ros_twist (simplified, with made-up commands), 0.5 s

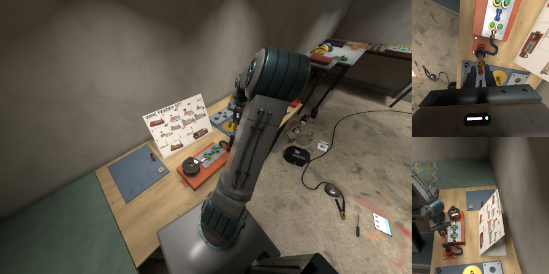R 393 -351 262, 0 -1 -100, 89 46 -1, 19. Base. Camera -9 107 765, 57 -36 -73, -54 -84 0

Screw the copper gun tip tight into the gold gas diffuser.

twist: {linear: {x: 0.000, y: 0.000, z: 0.000}, angular: {x: 0.00, y: 0.00, z: 0.02}}
gripper: {position: 0.006}
cmd_vel: {linear: {x: 0.000, y: 0.000}, angular: {z: 0.000}}
